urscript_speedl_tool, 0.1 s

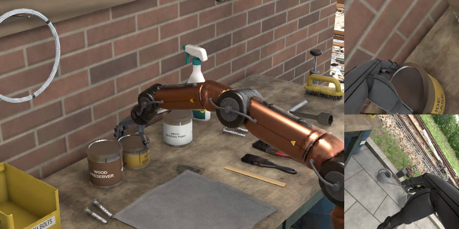R 766 731 1430, 0 100 0, 65 0 76, 81, tips 13 -10 103, 18 89 104, 3 90 105, -11 90 102. L -137 805 1592, -2 100 5, 72 5 -69, 81, tips 13 20 98, 18 -95 101, 3 -95 102, -11 -92 101. Camera 874, -1 41 91, 100 2 0

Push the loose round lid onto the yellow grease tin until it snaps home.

speedl(in_tool([0.000, 0.000, 0.000, 0.00, 0.00, 0.00]), a=5) # right
rq_move(0) # right
set_thumb([0.000, 0.000, 0.000]) # right
set_index([0.000, 0.000, 0.000]) # right
set_middle([0.000, 0.000, 0.000]) # right
set_ring([0.000, 0.000, 0.000]) # right
speedl(in_tool([-0.004, 0.006, 0.015, 0.00, 0.00, 0.00]), a=5) # left
rq_move(0) # left
set_thumb([0.000, 0.000, 0.000]) # left
set_index([0.000, 0.000, 0.000]) # left
set_middle([0.000, 0.000, 0.000]) # left
set_ring([0.000, 0.000, 0.000]) # left
